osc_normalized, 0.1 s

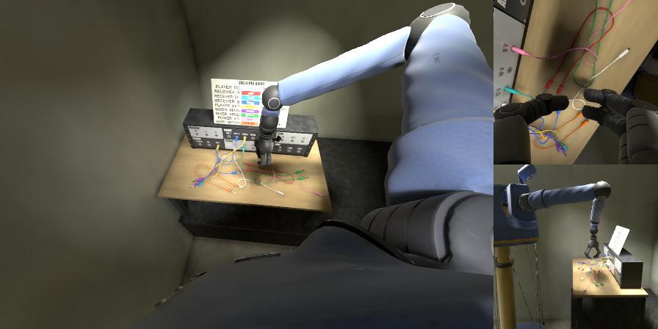R 623 -267 162, 1 6 -100, -100 7 0, 21, tips 0 -22 159, 15 21 160, -15 21 160. Head -19 53. Camera 126 -13 858, 57 -20 -80, -32 -95 1

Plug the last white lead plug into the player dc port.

[-0.077, -0.040, -0.019, -0.005, -0.009, 0.275, 0.73, 0.000, 0.000, 0.000, 0.000, 0.000, 0.000, 0.000, 0.000, 0.000, 0.000, 0.000]
